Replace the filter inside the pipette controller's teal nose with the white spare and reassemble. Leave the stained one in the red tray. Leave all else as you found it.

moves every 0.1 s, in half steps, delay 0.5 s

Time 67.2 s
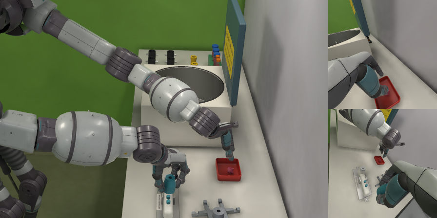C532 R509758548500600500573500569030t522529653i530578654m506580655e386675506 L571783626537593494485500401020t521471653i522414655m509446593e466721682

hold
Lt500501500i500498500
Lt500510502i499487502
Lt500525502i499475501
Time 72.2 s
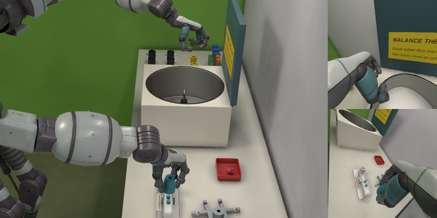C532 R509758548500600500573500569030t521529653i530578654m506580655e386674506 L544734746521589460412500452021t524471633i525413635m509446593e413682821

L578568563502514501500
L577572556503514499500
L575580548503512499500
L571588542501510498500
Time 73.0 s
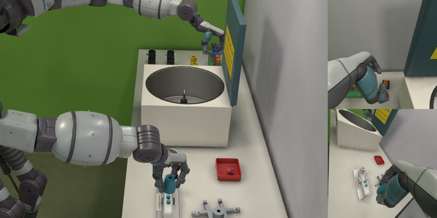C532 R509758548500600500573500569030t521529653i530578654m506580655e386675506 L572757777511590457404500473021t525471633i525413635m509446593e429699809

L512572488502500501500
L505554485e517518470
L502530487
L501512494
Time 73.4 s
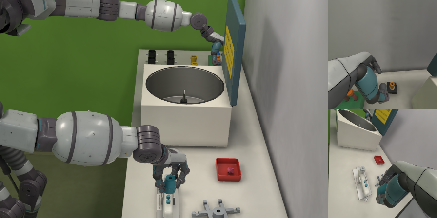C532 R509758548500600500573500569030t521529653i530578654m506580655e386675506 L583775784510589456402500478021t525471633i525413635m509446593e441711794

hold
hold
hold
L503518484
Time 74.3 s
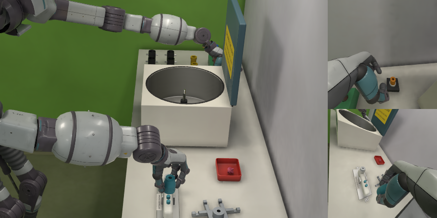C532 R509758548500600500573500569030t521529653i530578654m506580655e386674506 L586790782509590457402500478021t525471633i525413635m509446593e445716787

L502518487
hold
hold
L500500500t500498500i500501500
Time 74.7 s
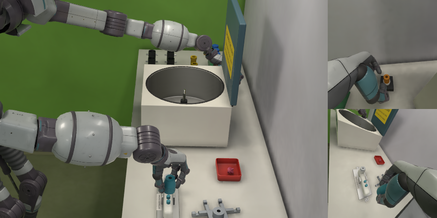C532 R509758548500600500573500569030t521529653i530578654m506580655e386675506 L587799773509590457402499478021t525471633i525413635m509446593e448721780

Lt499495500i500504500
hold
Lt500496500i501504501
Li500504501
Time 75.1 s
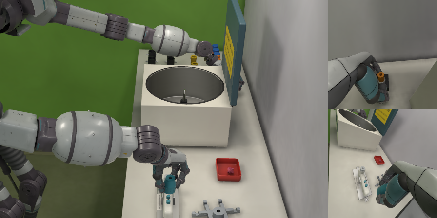C532 R509758548500600500573500569030t521529653i530578654m506580655e386674506 L588802771510590457402500478021t525471633i525413635m509446593e448722779

Li500505500
Lt500498500i500505500
Lt500498500i501505500
Lt500497500i501505500
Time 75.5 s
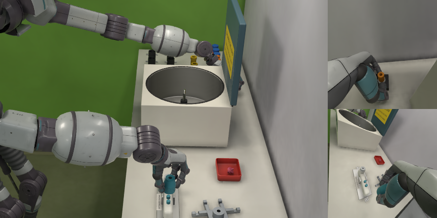C532 R509758548500600500573500569030t521529653i530578654m506580655e386675506 L588802771510590457402500478015t524467633i526417635m509446593e448722778

Lt500497500i501505500
Lt500500499i500502499
Lt500497498i500504497m500500497
Lt501494497i501506496m500501496
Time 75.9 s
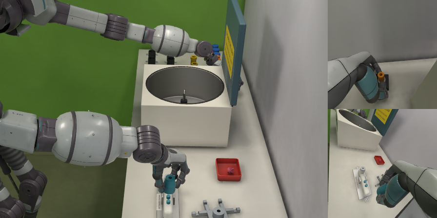C532 R509758548500600500573500569030t521529653i530578654m506580655e386675506 L588802771510590457402500478011t524465633i526421635m509446593e448722778

hold
Lt500492497i501508497m500500496
Lt500492497m500500496
Rt500512497 Lm500500496
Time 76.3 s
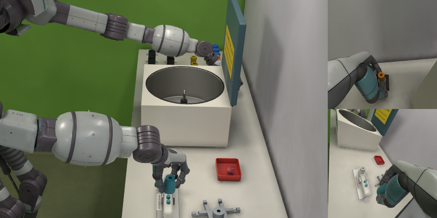C532 R509758548500600500573500569030t521529653i530578654m506580655e386675506 L588802771510590457402500478009t524464634i527424636m509446593e448722778

Lm500500496
hold
Lm500500496
hold
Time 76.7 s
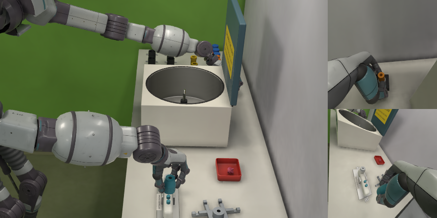C532 R509758548500600500573500569030t521529653i530578654m506580655e386675506 L588802771510590457402500478009t524464633i526424636m509446588e448722779

L500498500m500499497
L500494500
L500492500
L500490500t501492497m500499498
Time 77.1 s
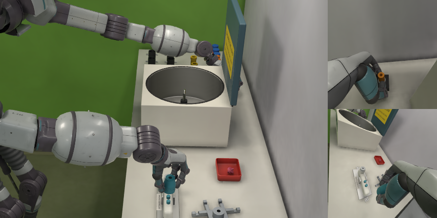C532 R509758548500600500573500569030t522529653i530578654m506580655e386675506 L588802771510590457402500478009t524464634i526424636m509446584e448722779

L500488500
L500486500
L500484500
L499474502
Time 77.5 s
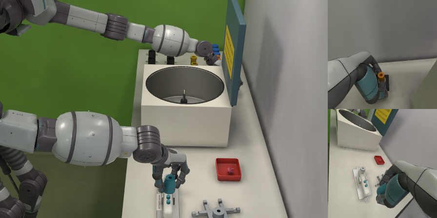C532 R509758548500600500573500569030t522529653i530578654m506580655e386675506 L588801771510590457402500478009t524464634i526424636m509445580e448722779

L498458504
L491438513
L480424526e474458557
L473418542e466450566
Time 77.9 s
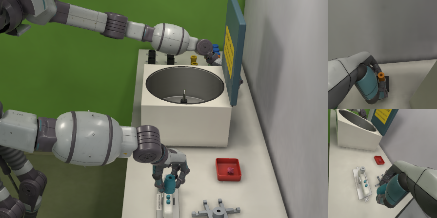C532 R509758548500600500573500569030t522529653i530578654m506580655e386675506 L588799771510590457402500478009t524464634i526424636m509444578e448721780

L468418551
L468432547
L475446537
L484468523
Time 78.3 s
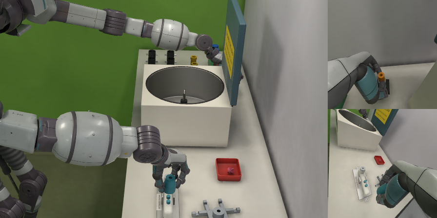C532 R509758548500600500573500569030t522529653i530578654m506580655e386675506 L587790773510590457402501478009t524464634i526424636m509444578e444715789

hold
hold
Rt498512498
hold
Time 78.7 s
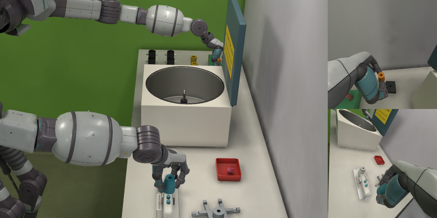C532 R509758548500600500573500569030t522529653i530578654m506580655e386675506 L581774782510590457402501478009t524464634i526424636m509444578e437707800

L496498500
L478488494
L457474488
L431456482
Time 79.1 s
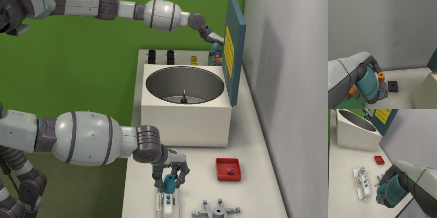C532 R509758548500600500573500569030t522529653i530578654m506580655e386675506 L580772784510590457402500478009t524464634i526424636m509444578e436706801

L411446476
L402442472499502502500
L402442467
L408444457
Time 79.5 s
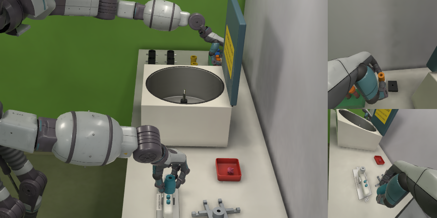C532 R509758548500600500573500569030t522529653i530578654m506580655e386675506 L578771783510590457402500478009t524464634i526424636m509444578e434706802

L413446446
L419450433
L426452424
L432456413499502502500
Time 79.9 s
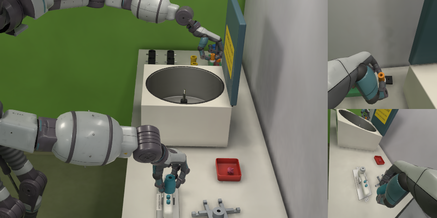C532 R509758548500600500573500569030t522529653i530578654m506580655e386675506 L563761779510590458402501478009t524464634i526424636m509444578e420694816

L439460407
L448466401
L457472396
L464476393
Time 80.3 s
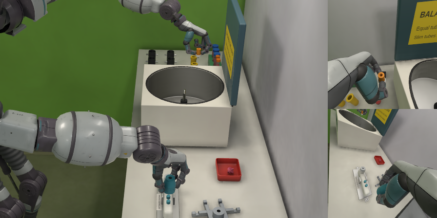C532 R509758548500600500573500569030t522529653i530578654m506580655e386675506 L543749767510590458402501478009t524464634i526424636m509444578e406676825

L469480391
L475484387
L479488385e552556472
L483492385
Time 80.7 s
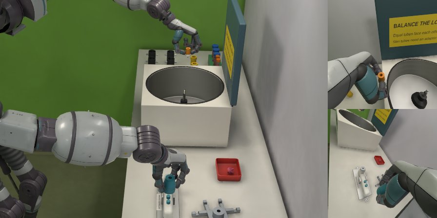C532 R509758548500600500573500569030t522529653i530578654m506580655e386675506 L532741748510590458402501479009t524464634i526424636m509444578e404673825

L488494385
L489502386
L492502385
L492506385e571572432
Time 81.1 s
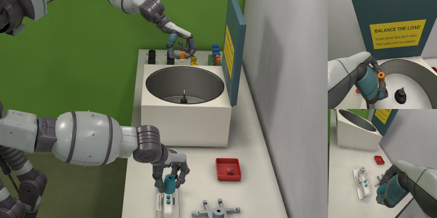C532 R509758548500600500573500569030t522529653i530578654m506580655e386674506 L526738728510590457402500479009t524464634i526424636m509444578e409679823

L493508383500502500500e572566426
L493512383e570562421
L492516385e567562415
L491522386e561560412
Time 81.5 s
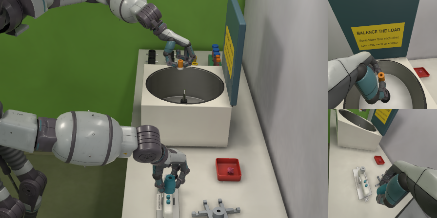C532 R509758548500600500573500569030t522529653i530578654m506580655e386675506 L523737702509590457402500479009t524464634i526424636m509444578e425697812

L490524390e555556411
L482534391e548554412
L479538394e539552412
L472546399e530552417
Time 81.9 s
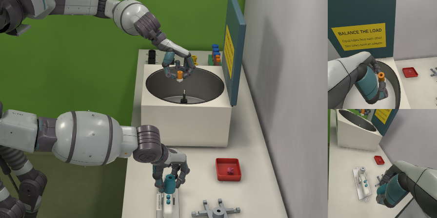C532 R509758548500600500573500569030t522529653i530578654m506580655e386675506 L522738682509590457402500480009t524464634i526424636m509444578e436707801

L464554406e520554423
L455566415500498500500e510556429
L451570422500496500500e502558432
L452572425500490500500e498560428
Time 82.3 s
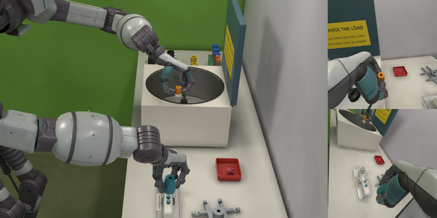C532 R509758548500600500573500569030t522529653i530578654m506580655e386675506 L519745656508590457402499480009t524464634i526424636m509444578e449721778

L458576423500482500500e496564413
L476568412500474500500e501564389
L497552403501466498500e506556365
L517536397501464498500e510542349
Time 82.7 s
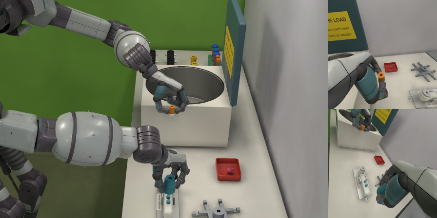C532 R509759548500600500573500569030t522529653i530578654m506580655e386674506 L512756638509590457402499479009t524464634i526424636m509444578e452732764

L528522398501464498500e509524351
L529510418500470500500e507512377
L522504442500478500500e506504411
L513502473
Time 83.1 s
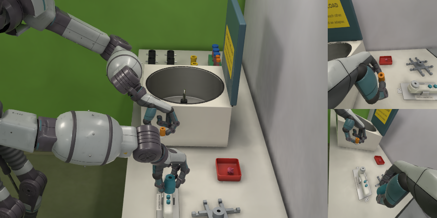C532 R509758548500600500573500569030t522529653i530578654m506580655e386675506 L506770621514590458406499466009t524464634i526424636m509444578e452744742

hold
hold
hold
L500500500501500498500
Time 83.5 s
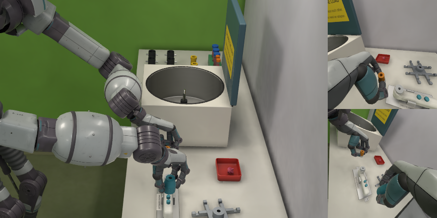C532 R509758547500600500573500569030t522529653i530578654m506580655e386675506 L511775603523590463416499446009t524464634i526424636m509444578e454748718

hold
hold
L498506472497500501500
L497512447
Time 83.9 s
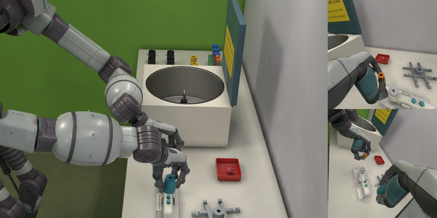C532 R509758548500600500573500569030t522529653i530578654m506580655e386675506 L512775601524590464418499443009t524464634i526424636m509444578e454747716

L496520440497500501500
L498526454e495502460
L499526475
L500518491
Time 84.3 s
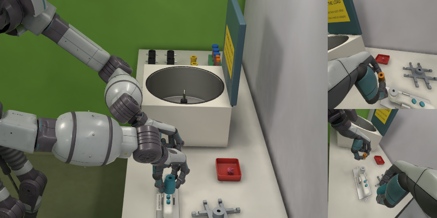C532 R509758548500600500573500569030t522529653i530578654m506580655e386675506 L512775601525590464418500443009t524464634i526424636m509444578e454748714

L499514502
L499512502
L500510500
L501508498
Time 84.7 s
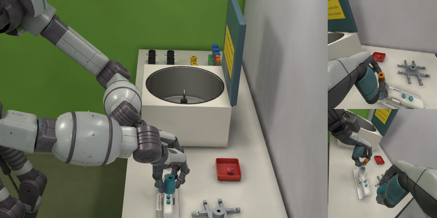C532 R509759548500600500573500569030t522529653i530578654m506580655e386675506 L511779591524590463418499443009t524464634i526424636m509444578e453749707

L500508500499500502500
L500508500
L499508502
L500508500
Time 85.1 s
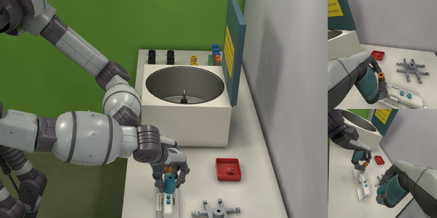C532 R509758548500600500573500569030t522529653i530578654m506580655e386675506 L511782590525589463418499443009t524464634i526424636m509444578e452750706

hold
hold
Lt500496498i500504498
Lt500500501i500501500
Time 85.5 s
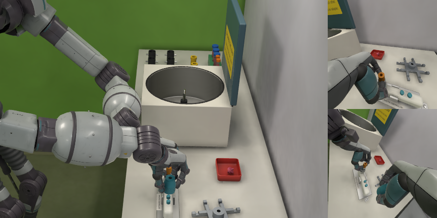C532 R509758548500600500573500569030t522529653i530578654m506580655e386675506 L511784590524590462418498443009t524464634i526424636m509444578e451750706

Lt500501500i500499500
Lt500501500
Lt500501500i500498500
Lt500502500i499496500m500501503
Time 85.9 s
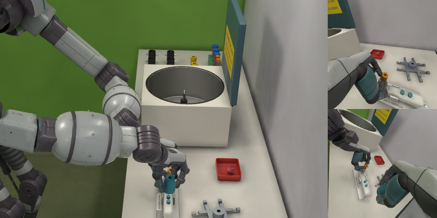C532 R509758548500600500573500569030t522529653i530578654m506580655e386675506 L511784590524589462418498443009t524464633i526425636m509444578e451750706

Lt500501500i499496500m500501504
Lt500499500m500501508
Lt500501500i500496500m500501509
Lt500502500i500495500m500500508
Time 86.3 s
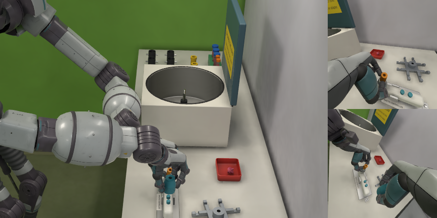C532 R509758548500600500573500569030t522529653i530578654m506580655e386675506 L512785590524590462418498443010t524465634i526424636m509444578e451751706

Li500496499m500500506
hold
Lm500500502
hold
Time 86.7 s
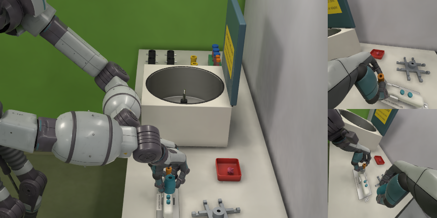C532 R509758548500600500573500569030t522529653i530578654m506580655e386675506 L511784590524590462418498443012t524465634i526420636m509446584e451751706

Lt500504499i499497500m500500501
Lt500505500i499495500
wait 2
Lt500501500
hold
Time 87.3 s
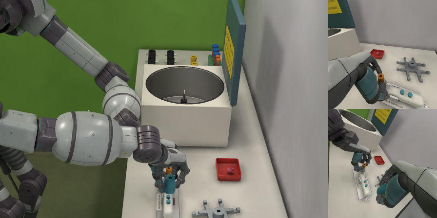C532 R509758548500600500573500569030t522529653i530578654m506580655e386675506 L511784590524590462418498443017t524468633i526415635m509446592e451750706

hold
R500500500500468500500 L490486515
R500500500498434499500e543532526 L481474531
R502502501500412500500t499513497 L469468549496500496500e499504555
R503500504500400500500t499515496i500497499m501490496 L456468567487500489500e488514588
R501502503499392502500t499517496i500496499m501489496 L443472584477500484500e473524618
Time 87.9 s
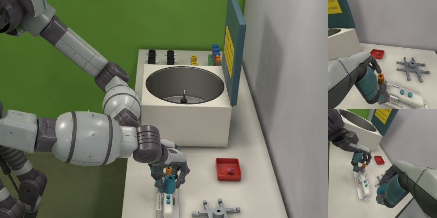C532 R509758548500600500573500569030t522529653i530578654m506580655e386675506 L511784590524590462418498443023t524472633i525411635m509446593e451750706

R502498505499388502500t499517496i500495499 L438476590469500481500e457528633
R502496510499404502500m501488495 L438480590469502478500e447524634
R501498521499436502500 L438484585469502478500e442518632
R498500530498462499500 L446488574470502479500e445512616
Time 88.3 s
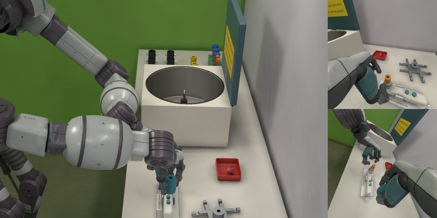C532 R509759547501600500527500596030t522529653i530578654m506580655e398681513 L506778598527587459418499443023t524472633i525411635m509446593e451752717

R499500542498468499500 L457490555477500484500e454506589
R500502549501466498500t499512497i500498499m500490496 L472494535485500490500e468504556
R503502553501464498500 L488496516
R500504554501462498500t499512498
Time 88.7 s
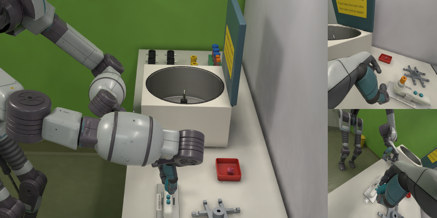C532 R510758549501600501465499594029t522529653i530578654m506580655e415683528 L494773615539572442417500444023t524472633i525411635m509446593e441756743

R502502555501462498500
R500500554501462498500i499498500e528494534
R499502555501464498500t499514497e526494533
R500500554501464498500t499512498e525494530
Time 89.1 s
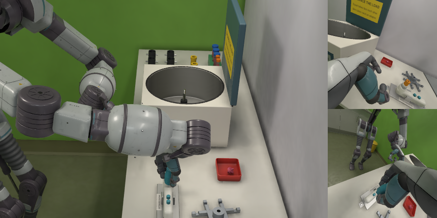C532 R509758558502600502444500583030t522529653i530578654m506580655e420683533 L487771623544562435417500444023t524472633i525411635m509446593e434757755

R500500554501464498500t499512497e524498532
R500500554501462498500e524496532
R502498555502462496500e523494534
R499510551502464496500t499513497e523500531
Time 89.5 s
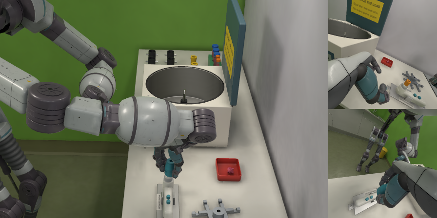C532 R509759569503600503424501565030t522529653i529578654m506580655e425682539 L488771623544562435417500444023t524472633i525411635m509446593e434757755

R501520547501468498500t499512497e520506532
R500530536501476498500t499513497e518512527
R501540521t499512497
R500534504500496500500t499513497
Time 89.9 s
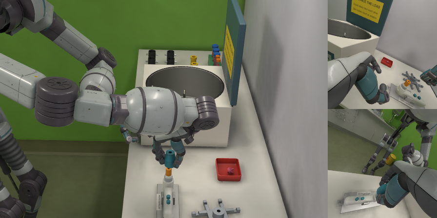C532 R510759580504600505410501543030t522529653i529578654m506580655e430682545 L488771623544562435417500444023t524472633i525411635m509446593e434757755

Rt499512498
hold
hold
hold
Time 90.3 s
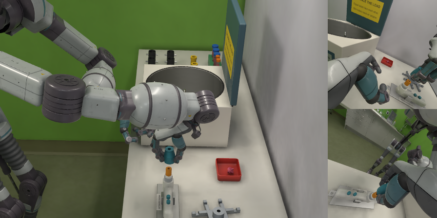C532 R510764588504600507404502527030t522529653i529578654m506580655e433684551 L488771623544562435417500444023t524472633i525411635m509446593e434757755

R500520500
R502536501
R500548500
R502544501
